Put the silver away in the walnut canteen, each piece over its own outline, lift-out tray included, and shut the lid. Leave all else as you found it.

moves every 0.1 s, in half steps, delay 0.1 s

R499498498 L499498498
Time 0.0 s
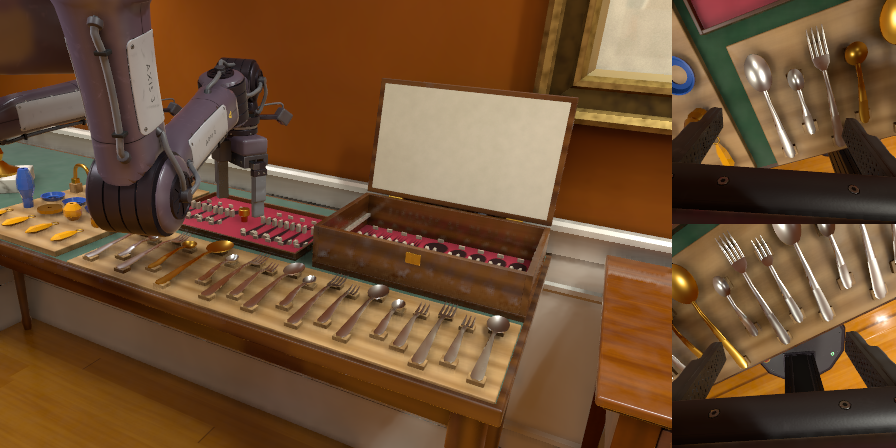C521 R458582477500600500564500423110e445548390 L398590527500600500564500423110e357546447

R499494498 L501494497
R501484497e500484500 L501484497e501484502
R500476496e500474500 L498474496e500474500
R500480496e500478500 L498480496e500478500
hold
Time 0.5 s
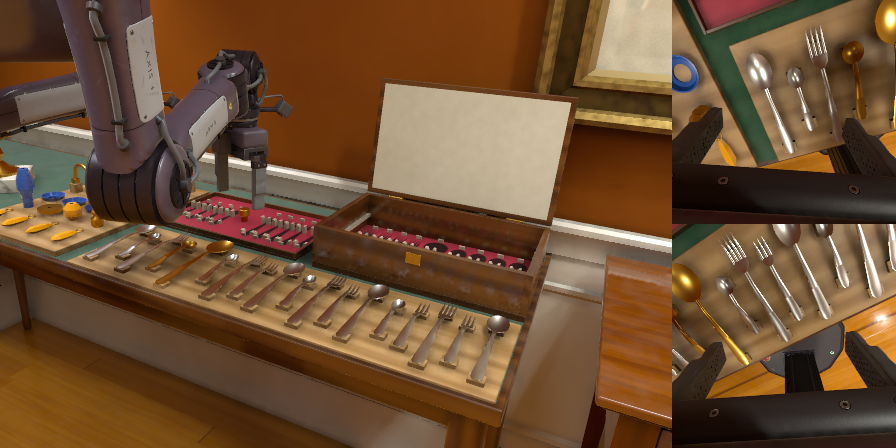C521 R458578477500600500564500423110e445544390 L397586527500600500564500423110e357542447

L501498497
hold
hold
hold
hold
Le490500512
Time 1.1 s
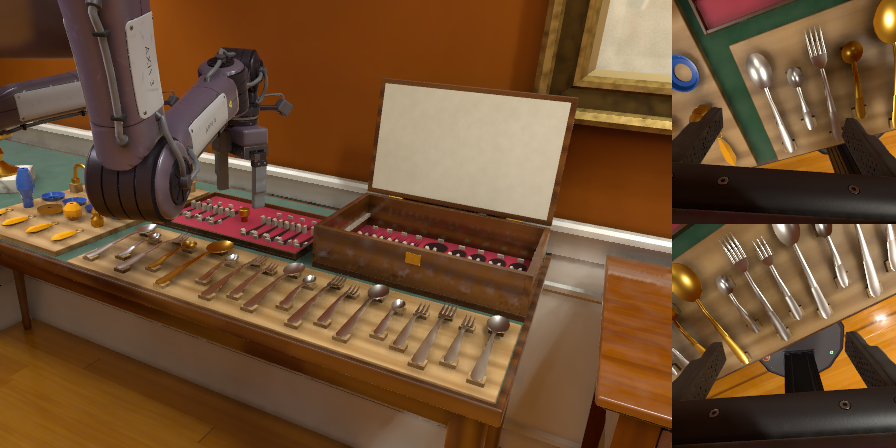C521 R458578477500600500564500423110e445544390 L398586527500600500564500423110e357542447

Le480500519
Le479500521
R498500496500500500460 Le482500522
R493508486502500499460 L492498497502500504500
R487520469505500497460 L482498495504498509500
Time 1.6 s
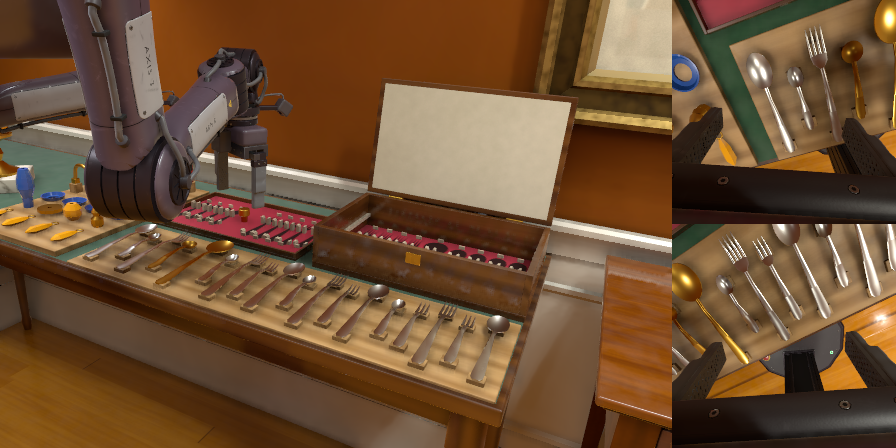C521 R457578477500600500564500423110e445544389 L397586527500600500564500423110e352542452

R482534449513500494500 L473498491506498513500
R474546433521500488500 L465498488507498514500e446484522
R468552426524500486460 L475498490505498511500e459486520
R468552426523500489460 L491498495e486494512
R480536450514500493460 Le500500504
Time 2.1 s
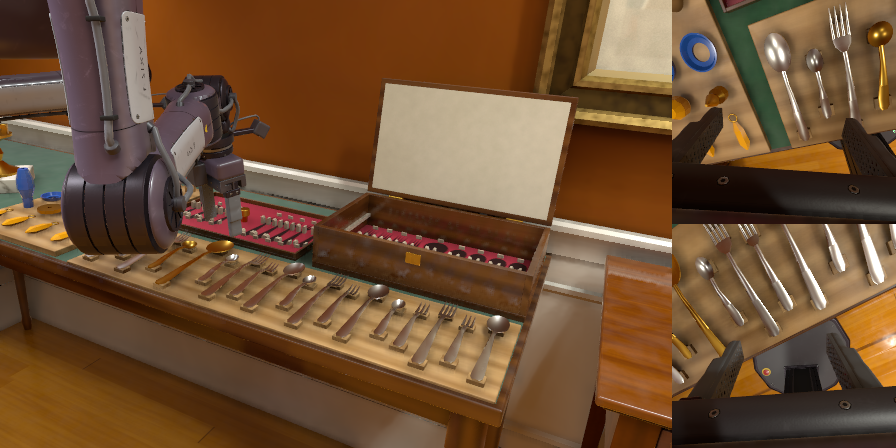C521 R451589461509598516564506424070e454542360 L391586525489599505565511425110e341538455

R494514478505500497500
hold
hold
L496498497
hold
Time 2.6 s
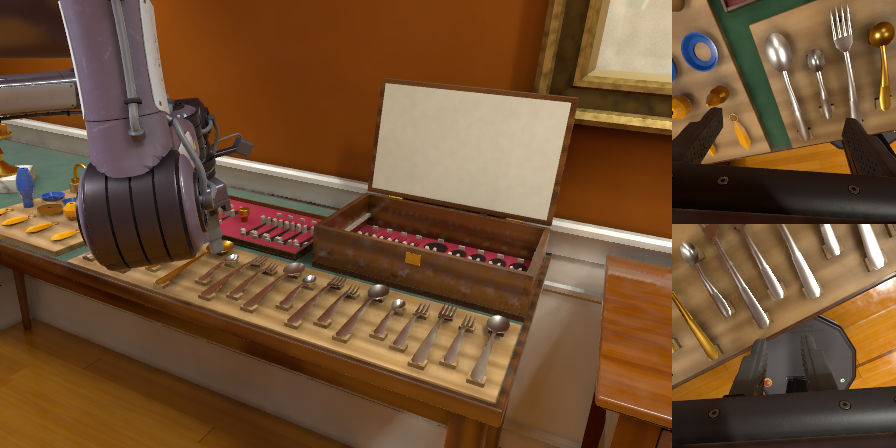C521 R449593457512597520565508424030e458541357 L391586526489599505565511425110e341539455

hold
hold
hold
R499500498
hold
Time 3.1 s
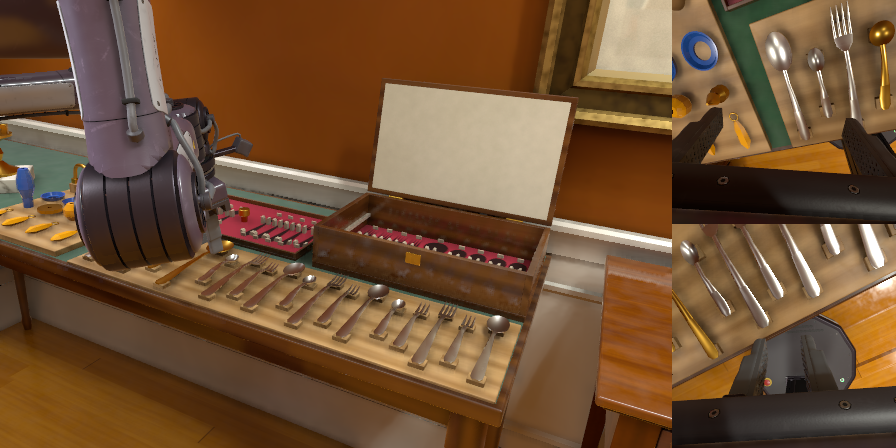C521 R449593457512597520565508424030e458541357 L391586526489599505565511425110e341539455

hold
R498498496 L497498495
hold
hold
R494510483498500501500 L502488499502500495500
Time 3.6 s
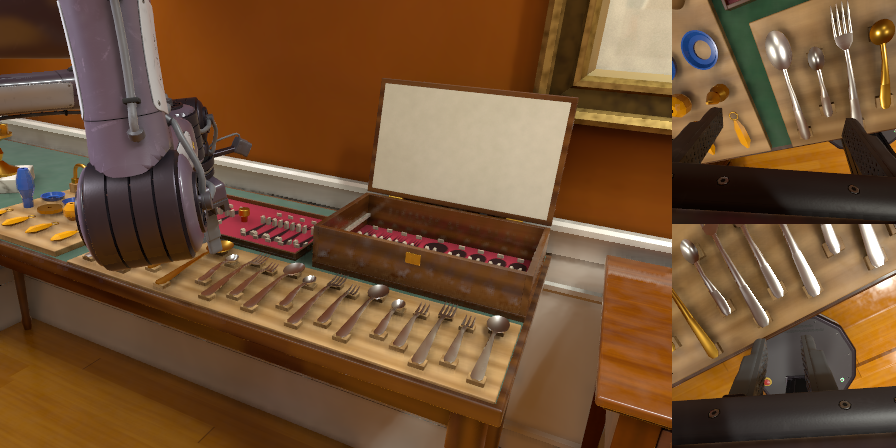C521 R449593457512597520565508424030e458541357 L391586525489599505565511425110e341538455

R488522466496500500500 L504476500505500488500
R479534448 L504464498509500482500
R475542439497500499500 L504458498510500480500
R473546431492500502500 L504464498509500482500
R474546433488500503500 L504476498505500488500
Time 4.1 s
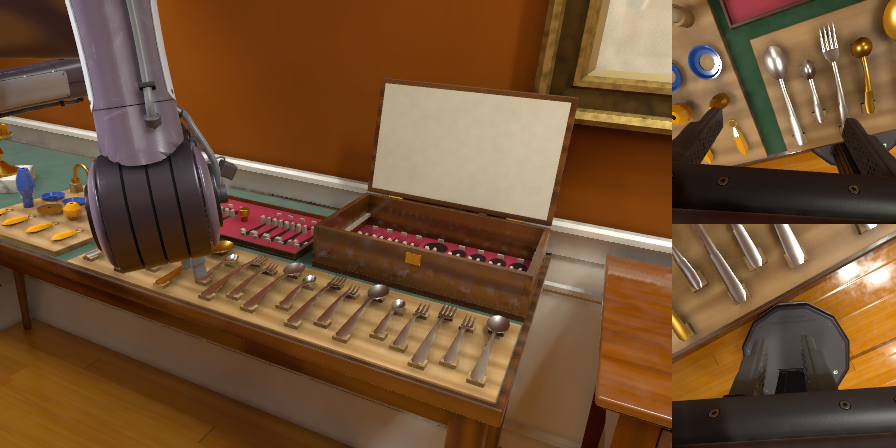C521 R443603443511598515565504424030e463537349 L392577526505599512566505425110e349539443

R477538449488500503500 L500488500504500494500
R483526466490500503500
R489512483494500501500 L498500501
hold
hold
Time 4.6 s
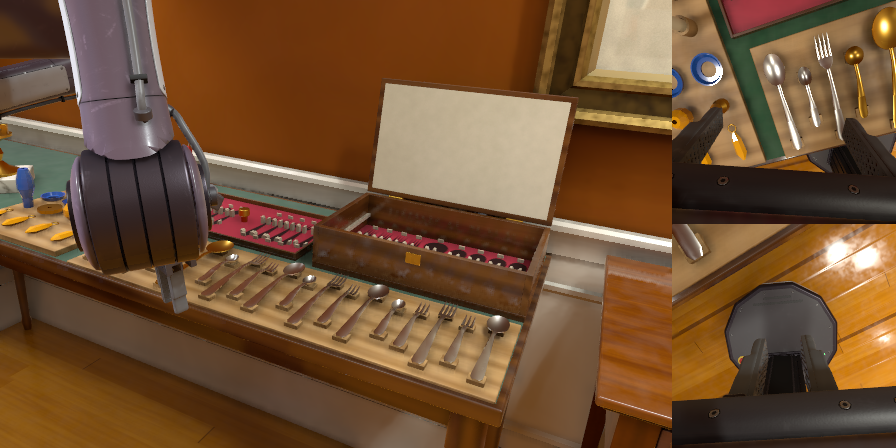C521 R439609435509599508564500424030e461536347 L392576526508599513567505425110e351539441

R501498497
B501500501
B506500509
B517500523
B529500539
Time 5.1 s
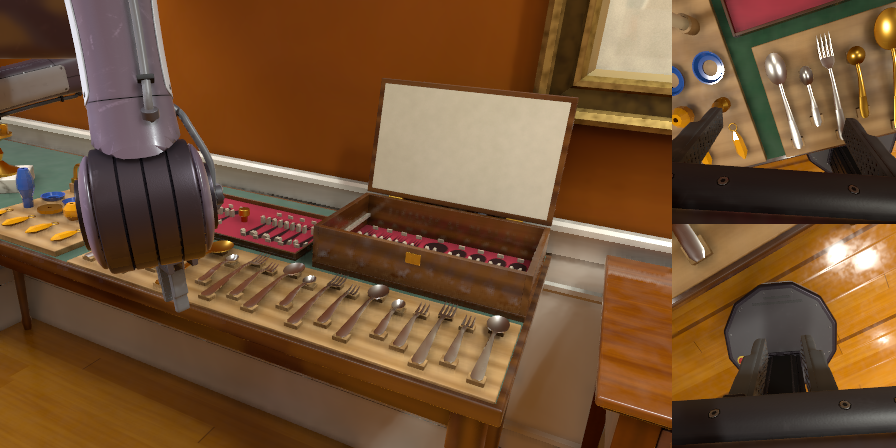C521 R440608438510599509567500426030e466536351 L390576527508599514569505428110e352539442

B538501552
B545501561
B549502566
R497500499 B549502568
B546502564
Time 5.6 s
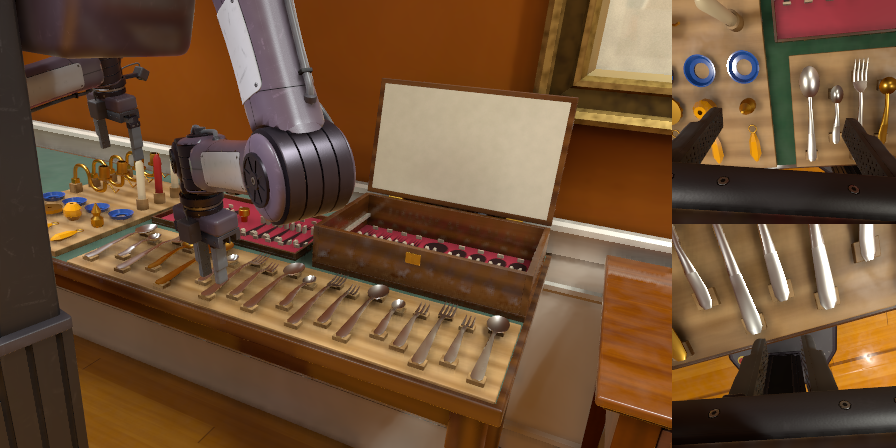C521 R451609466507599510582500443030e495536386 L381576541504599515584505446110e363539449

B541501556
B532501545
B522501531
B510500515
hold
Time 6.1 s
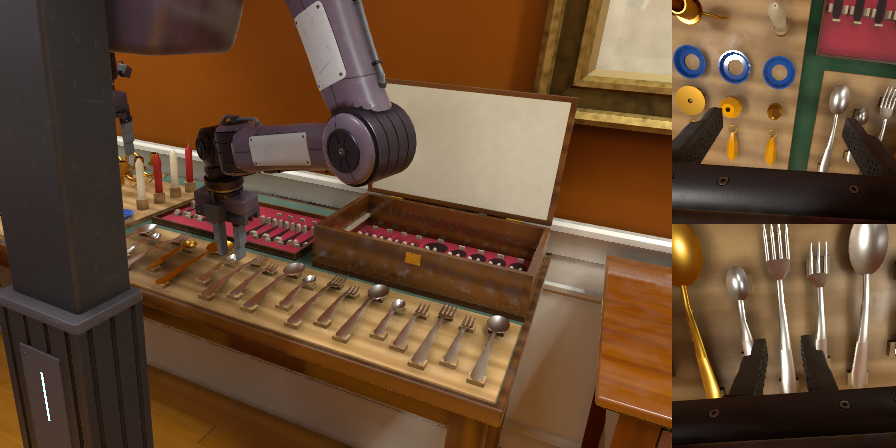C521 R453609485505599511590500456030e509536413 L372576549502599515591505459110e369539454

hold
hold
hold
hold
hold
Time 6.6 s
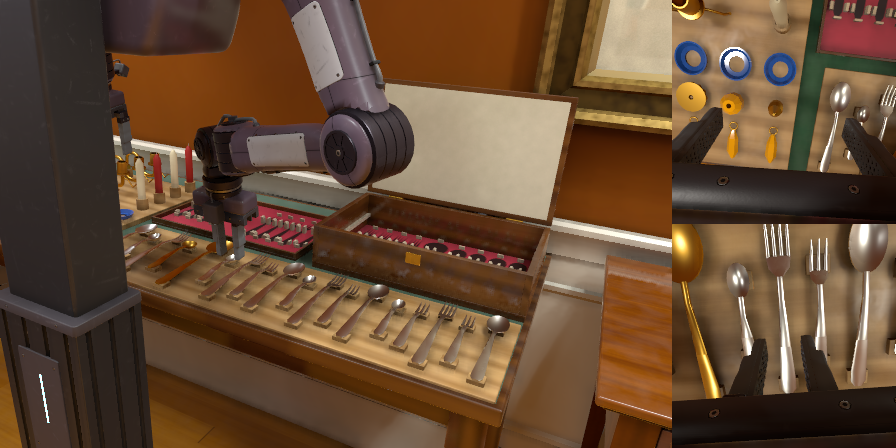C521 R452609484506599511590500456030e508536412 L372576548502599515591505459110e368539454

hold
hold
R500526496
R500550496500502500500
R501550497 L500500500
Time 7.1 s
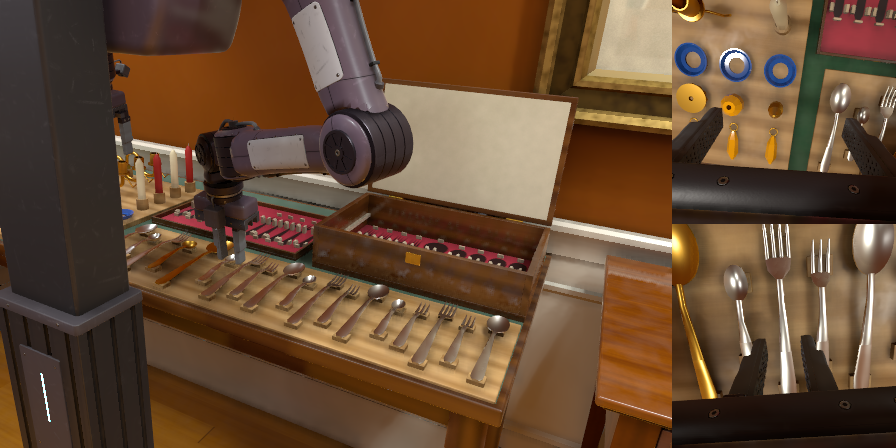C521 R452615484506599511590500455030e507537412 L372576548502599515591505459110e368539454

R499538498500500500479
R499522498
R499508498
hold
hold
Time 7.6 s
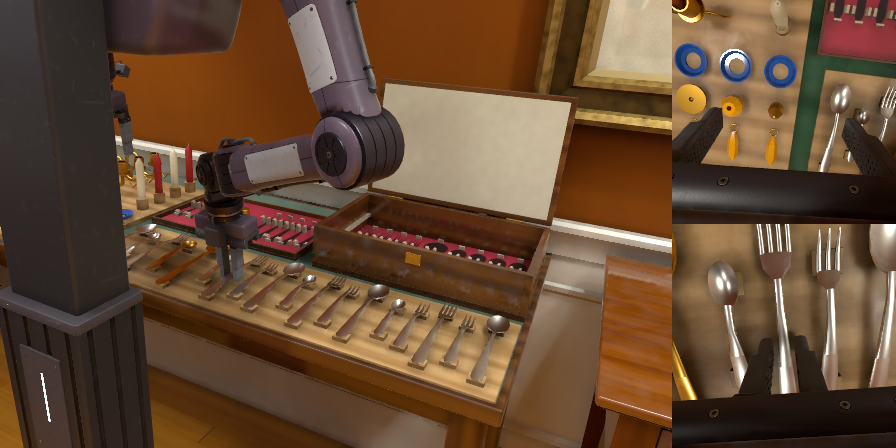C521 R452620484506599511590500456012e505538413 L372576548502599515591505459110e368539454

hold
hold
R499498498500500500497
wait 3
R499474498
R504448500503500501500
R525434515505500502500
R548432530509500500500
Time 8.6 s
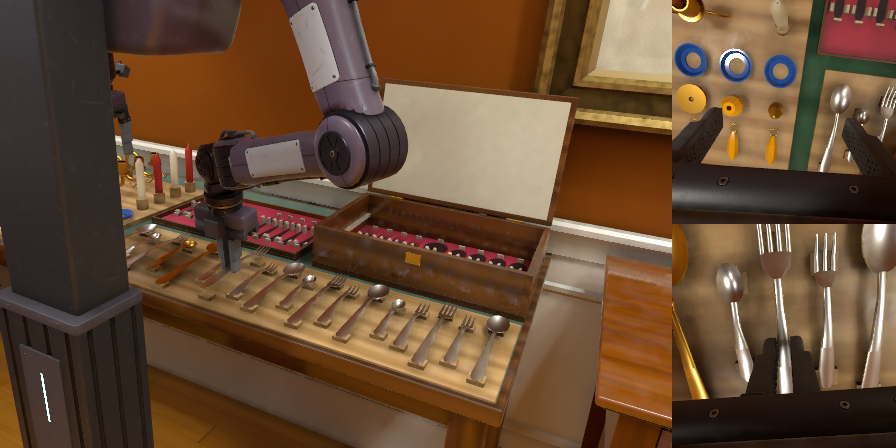C521 R453613485505599512590501456011e507536410 L372576548502599515591505459110e368539454

R566436544513500498500 L501498497
R576446550512500497500
R581450552509500496500
R581454552505500496500
R585468552502502495500
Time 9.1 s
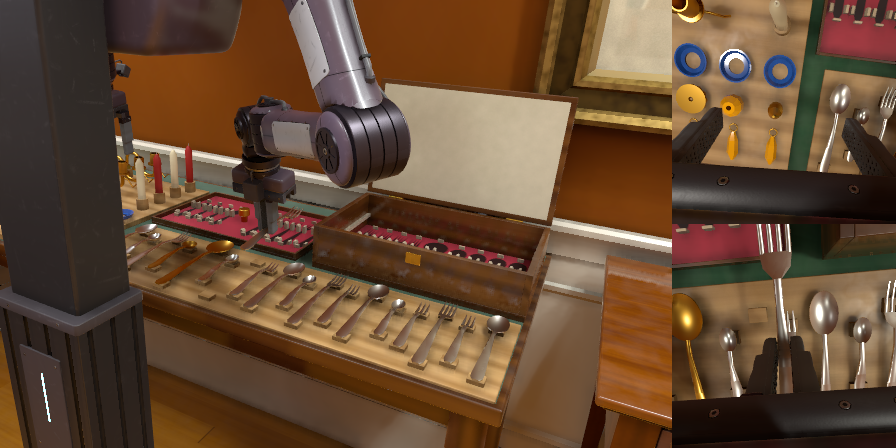C521 R473597498507598521590503456011e500535402 L372576548502599515591505459110e368539454

R588482553499502494500
R592490555
R592496555499500498500
R590500552496500500500
R590502552492500502500
